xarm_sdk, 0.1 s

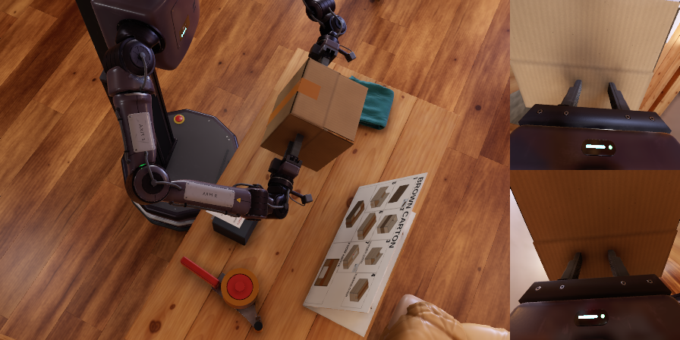R 498 -167 218, 3 100 0, -32 1 -95, 50. L 504 54 218, -2 -100 0, 32 -1 95, 50. Base. Camera 593 -910 1624, -12 40 -91, 96 28 0
right.set_servo_cartesian([497.8, -166.7, 217.8, -90.2, 18.6, -2.0])
right.set_gripper_position(384)
left.set_servo_cartesian([504.4, 54.1, 217.5, 90.1, 18.8, -1.0])
left.set_gripper_position(386)
base.move(0.0, 0.0, 0.0)

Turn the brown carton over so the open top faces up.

right.set_servo_cartesian([493.6, -157.8, 218.8, -89.8, 11.7, -1.9])
right.set_gripper_position(385)
left.set_servo_cartesian([500.3, 47.9, 218.7, 89.9, 11.9, -1.6])
left.set_gripper_position(385)
base.move(0.1, 0.0, 0.0)
